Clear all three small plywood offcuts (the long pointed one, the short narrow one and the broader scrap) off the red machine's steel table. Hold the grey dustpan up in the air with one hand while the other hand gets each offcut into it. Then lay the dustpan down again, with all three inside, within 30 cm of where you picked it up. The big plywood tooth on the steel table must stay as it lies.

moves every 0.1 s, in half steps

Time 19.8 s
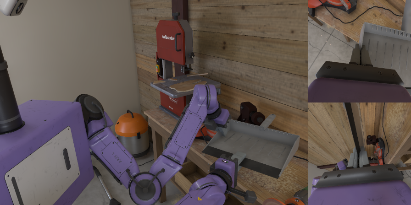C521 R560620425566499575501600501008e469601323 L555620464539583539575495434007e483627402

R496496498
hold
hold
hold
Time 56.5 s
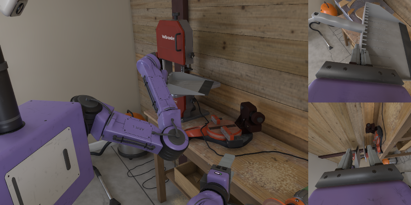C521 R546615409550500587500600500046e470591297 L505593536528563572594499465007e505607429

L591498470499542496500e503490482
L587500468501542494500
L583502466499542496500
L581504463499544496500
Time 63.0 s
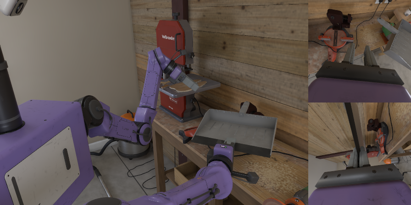C521 R554611433546501589499600500008e472585327 L538592523575565493498491400030e474621477

L443486621503460507500
L441490620503460507500
L438492620503460507500
L432494619502460509500
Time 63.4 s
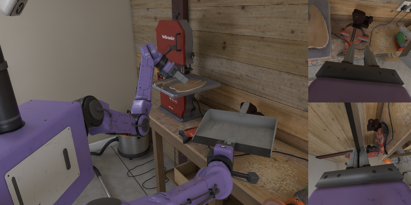C521 R554611433546501589499600500008e472585327 L528590545572569512523493403030e472615483

L430496616502460509500
L426498615502460509503
L424500613503460507500
L420502611503460507503e504460520
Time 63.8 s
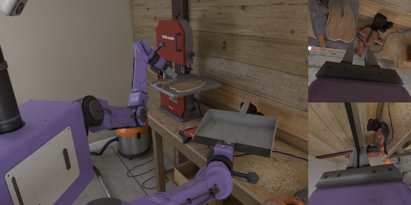C521 R554611433546501589499600500008e472585327 L515590566564572529546495411036e470608489

L419506610503460507500
L418508608502460509503
L419512607502462509500
L437526597502468506500
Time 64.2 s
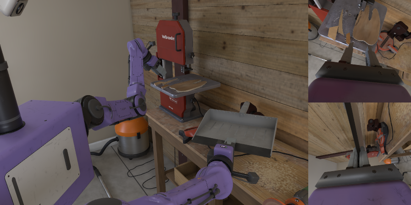C521 R554611433546501589499600500008e472585327 L501591586552574543565498424039e470600493

L469550582502476506500
L499564560
L516560539
L516540520
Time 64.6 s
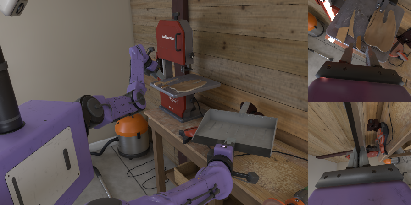C521 R554611433546501589499600500008e472585327 L501601596547575547571500430039e469595495

L509520508
hold
hold
hold
hold
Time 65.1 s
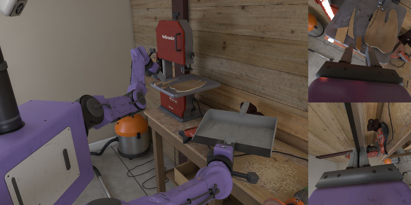C521 R554611433546501589499600500008e472585327 L501602597547575547571500430039e470595494

L505516503500498500500
L510532510
L517548517
L519550520500498500500
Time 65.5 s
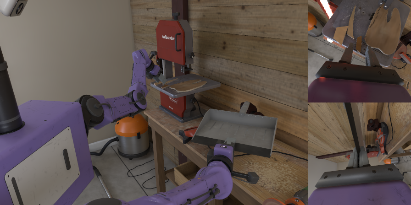C521 R554611433546501589499600500008e472585327 L503607599546575548572500430039e470595494

L518544519
L515532516
L508518509
L503506503
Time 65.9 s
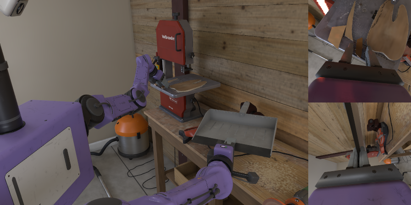C521 R554611433546501589499600500008e472585327 L506614602546575548572500431039e470593495

hold
L500500500500500500497
hold
L500500500500500500497
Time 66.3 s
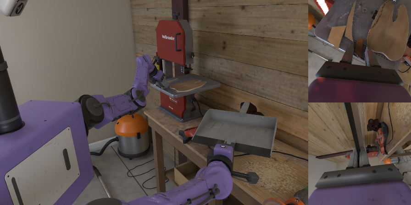C521 R554611433546501589499600500008e472585327 L506614602546575548572500431036e470593495

L499500498500500500497
L499500498500500500497
L499500498500500500497
L500500500500500500497
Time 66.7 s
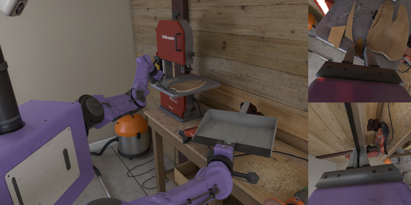C521 R554611433546501589499600500008e472585327 L506614602546575548572500431030e470594495

L500500500500500500497
L500500500500500500497
L500500500500500500497
L500500500500500500497
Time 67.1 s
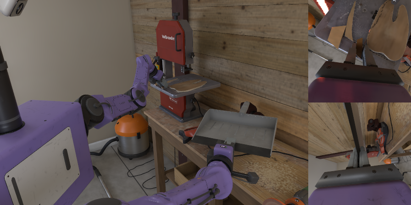C521 R554611433546501589499600500008e472585327 L506614602546575548572500431024e470594495

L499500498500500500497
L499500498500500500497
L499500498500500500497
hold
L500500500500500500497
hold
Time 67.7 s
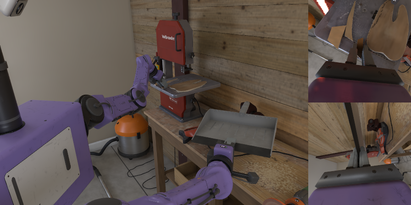C521 R554611433546501589499600500008e472585327 L506614602546575548572500431019e470594495

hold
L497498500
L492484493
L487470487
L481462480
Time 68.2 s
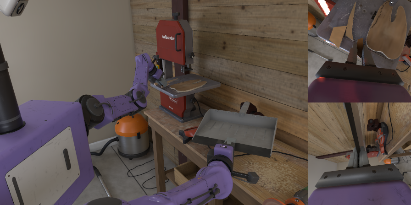C521 R554611433546501589499600500008e472585327 L505611601546575548572500431019e470594494

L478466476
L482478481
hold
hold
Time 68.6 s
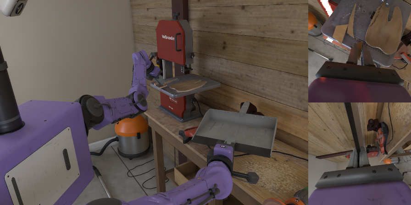C521 R554611433546501589499600500008e472585327 L502607598546574548572500431016e471597493

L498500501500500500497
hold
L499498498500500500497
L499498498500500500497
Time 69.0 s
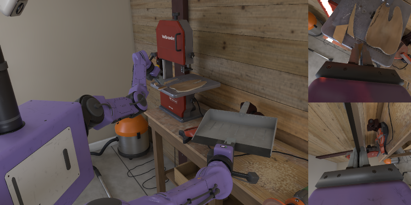C521 R554611433546501589499600500008e472585327 L502608598546575548572500431010e471597493

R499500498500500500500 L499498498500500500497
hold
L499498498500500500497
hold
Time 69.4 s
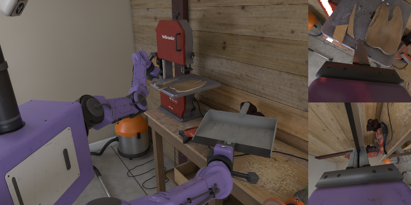C521 R554611433546502589498600499008e472585327 L502608598546575548572500431000e471597493

L499498498500500500540
L499500498500504500500
L499500498500510500500
L499500498500516500500
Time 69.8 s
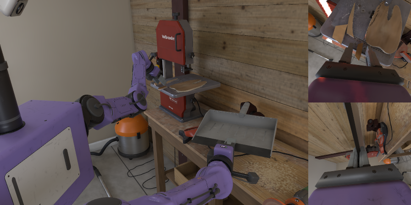C521 R554611433546501589498600499008e472585327 L502608598548575546570500428040e470596494

L500500497502518499500
L499500496502518499500
L499500496500514500500
L499498498500508500500
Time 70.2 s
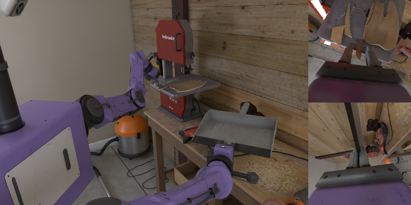C521 R554611433546501589498600499008e472585327 L502608598552574542562500422040e469594495

L499500498
hold
hold
hold
L503506500500502500497
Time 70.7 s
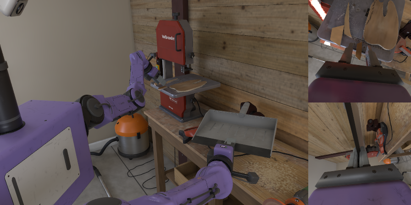C521 R554611433546501589498600499008e472585327 L502608597553574541562500421040e468594495

L507514502
L508522504
L508524504500502500497
L508522504
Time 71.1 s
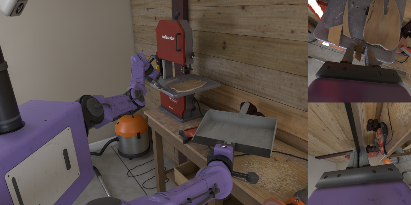C521 R554611433546501589498600499008e472585327 L504612598553574541561500420034e469594495

L505516503
L503510500
hold
hold
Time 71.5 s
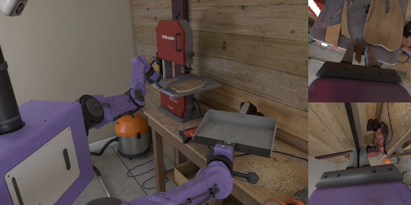C521 R554611433546501589498600499008e472585327 L504614599553574540560500420034e469594495

L500500500500500500497
hold
L500500500500500500497
hold
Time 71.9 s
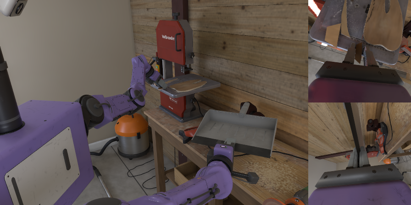C521 R554611433546501589498600499008e472585327 L504614599553574540560500420028e468594495

L500500500500500500497
hold
L500500500500500500497
hold
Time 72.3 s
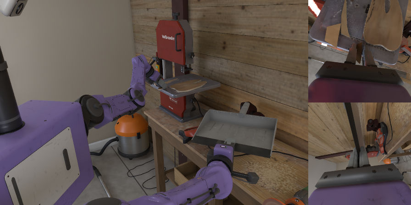C521 R554611433546501589498600499008e472585327 L505614599553574540560500420022e468594495

L499500498500500500497
hold
L499500498500500500497
hold
L500498500500500500497
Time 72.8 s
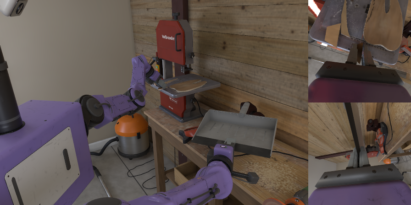C521 R554611433546501589498600499008e472585327 L504614598553574540560500420018e469594495

L501486502
L503472503500500500497
L503462503
R499496498 L503466503
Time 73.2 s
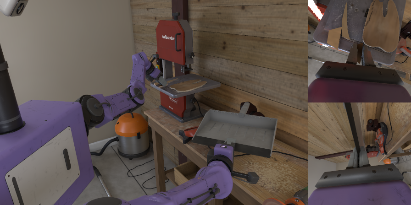C521 R554611433546501589498600499008e472585327 L505610599553574540560500420018e468592496

L501476502
hold
hold
hold
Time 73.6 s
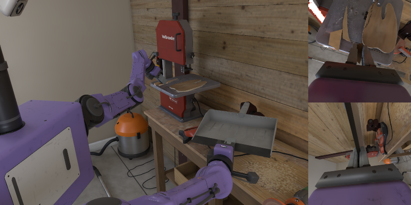C521 R554611433546501589498600499008e472585327 L505608599553574540560500420018e467590497

hold
L481492487
L466484468500502500500
L465476438500506500500
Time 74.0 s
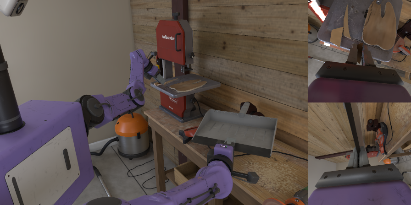C521 R554611433546502589498600499008e472585327 L502606596554574540560500420018e468593496

L481472413500510500500
L511474390497516500500
L541476382497522500500
L558480378496524501500
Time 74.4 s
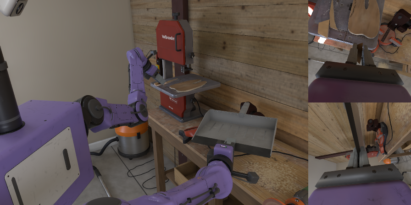C521 R554611433546501589498600499008e472585327 L504601578557574535552500415018e471606490

L565480377497526500500
L564482376497526500500
L564482376496528498500
L563482374494526499500
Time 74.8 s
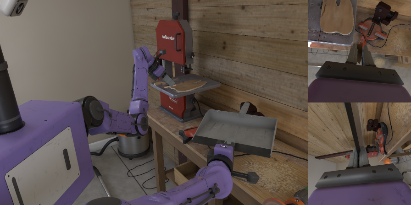C521 R554611433546501589498600499008e472585327 L515598556562575525538499408018e471615484

L563482374496526501500
L560484374496526501500
L559486372497528500500e479522494
L559486372496528498500e473518499
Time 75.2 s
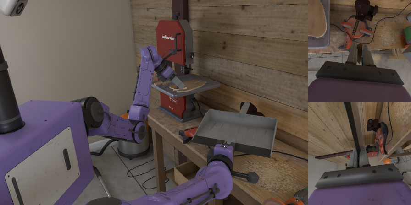C521 R554611433546501589498600499008e472585327 L526595533564575514524498403018e468621482

L556486372496526498500e471512506
L555488371496526501500e477506506
L553490369496526501500e482502507
L553490369497528500500e492498506
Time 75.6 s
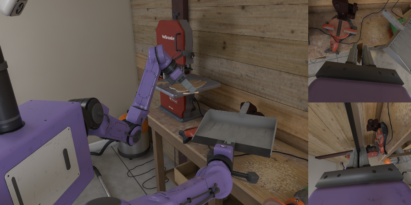C521 R554611433546501589498600499008e472585327 L536593511565576503509496400018e463622482

L552492370496528498500e500496503
L551492369496526498500e512496498
L549492370496526498500
L548494368497526500500e528494490
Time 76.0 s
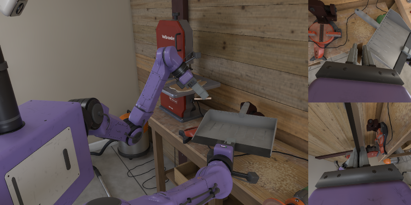C521 R554611433546502589498600499008e472585327 L545592487565575491493495400018e465622482

L547496367497528500500e536494487
L547496367497528500500
L543498372496526498500
L533498398497520500500
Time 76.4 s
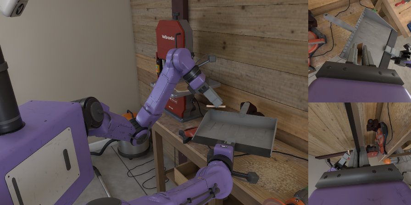C521 R554611433546501589498600499008e472585327 L553592465563575480477493403018e472621479

L521498434500514500500e504480512
L516496453500510500500e462442567
L513498456497510500500e448422586
L512498452494510499500e457420574
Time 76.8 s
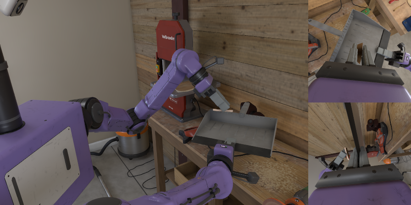C521 R554611433546501589498600499008e472585327 L556591455561576476471494405018e469612487

L514500450496510498500e469424554
L524514434496512498500e473402550
L532532415497516500500e478386546
L528560426497514500500e484412531
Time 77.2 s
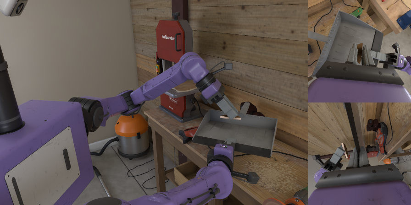C521 R554611433546501589498600499008e472585327 L560595443559575471464493407018e464595497

L517578455e484460515
L509578482497504500500e481496508
L503560495497502500514e485502504
L502534499
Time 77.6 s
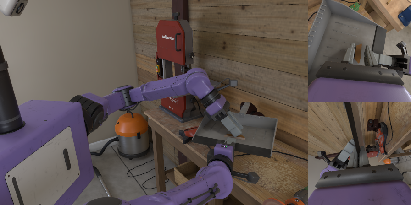C521 R554611433546502589498600499008e472585327 L562608440558575468461491408032e461590499

hold
L499502498
hold
hold
hold
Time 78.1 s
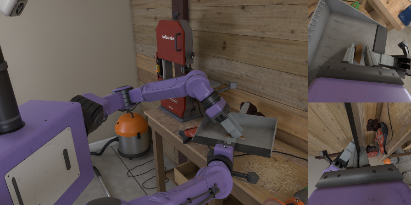C521 R554611433546501589498600499008e472585327 L562609440558575468461491408032e461590499

L496478501
L494452502e501476504
L491420508502498499500e504462505
L485406517502496499500e499462506
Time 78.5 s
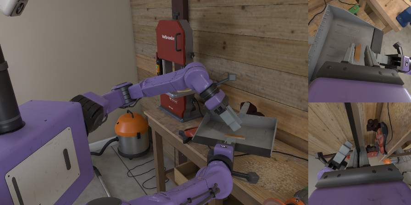C521 R554611433546501589498600499008e472585327 L561600441559575469462492408032e461587500

L477414547502490496500e482496507
L467436581502484493500
L460466610504478492500
L459484624504474489500
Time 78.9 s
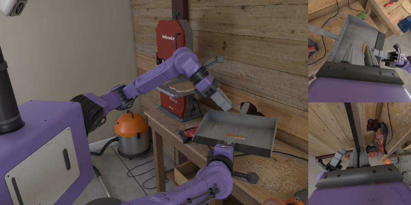C521 R554611433546501589498600499008e472585327 L555589455565572476471494405032e456590500

L458496626505472491500
L458500626505472491500
L457500625505474491500
L456500626507474489500
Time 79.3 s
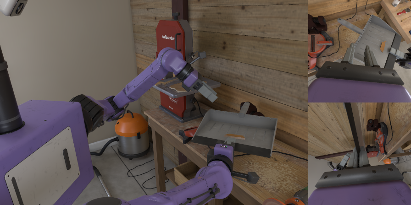C521 R554611433546501589498600499008e472585327 L548588478572568489487498401032e445602499

L453502626507472489500
L450502626505472491500
L449504624505472491500
L449504624505474491500
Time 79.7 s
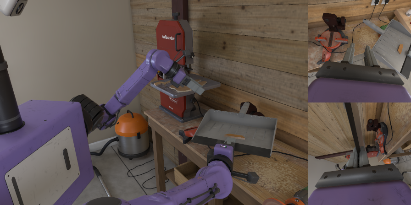C521 R554611433546501589498600499008e472585327 L540588501577563503503501400032e436609496

L447506622505474491500
L446506624504474489500
L445506622504474489500
L442506622504474489500e472520484
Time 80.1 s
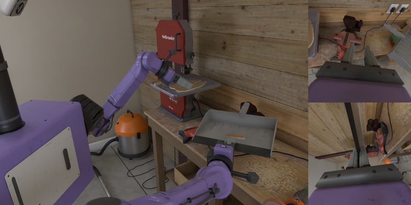C521 R554611433546501589498600499008e472585327 L530589523580558517519503402032e430615493

L441506620505474491500
L439506619505474491500
L438506617505476491500
L437510616505476491504
